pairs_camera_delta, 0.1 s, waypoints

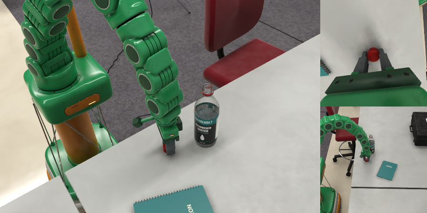R 28 132 1031, 8 72 69, -27 -65 71, 34. Camera 1645, -7 -72 -69

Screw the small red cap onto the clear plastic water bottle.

position x=-7 y=-65 z=-62 rotation rx=-3.7 ry=-15.0 rz=-16.5 grip=-33
